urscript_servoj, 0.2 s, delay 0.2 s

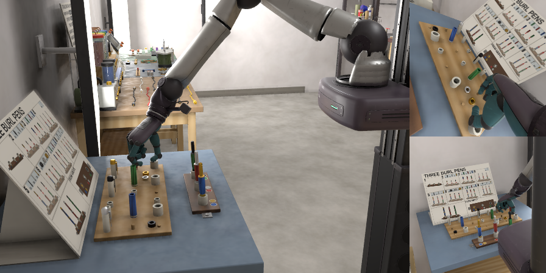R joints 31 68 23 79 33 21 -93, 643 -65 39, -1 0 -100, 78 62 0, 18, tips 17 22 106, 18 66 107, 6 44 73, -10 40 66, -21 39 59. Torso joints 818. Base. Camera 542 1093 514, -6 -95 -32, -100 7 -1
servoj([0.5489, 1.1867, 0.4088, 1.3740, 0.5729, 0.3666, -1.6312])
rq_move(208)
set_thumb([0.017, 0.022, 0.106])
set_index([0.018, 0.066, 0.107])
set_middle([0.006, 0.044, 0.073])
set_ring([-0.010, 0.040, 0.066])
set_little([-0.021, 0.039, 0.059])
set_torso([0.818])
set_base([0.000, 0.000, 0.0000])

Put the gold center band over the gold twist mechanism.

servoj([0.5490, 1.2221, 0.4132, 1.3476, 0.5671, 0.3647, -1.6517])
rq_move(211)
set_thumb([0.018, 0.025, 0.106])
set_index([0.017, 0.069, 0.108])
set_middle([0.006, 0.043, 0.074])
set_ring([-0.010, 0.040, 0.067])
set_little([-0.021, 0.039, 0.060])
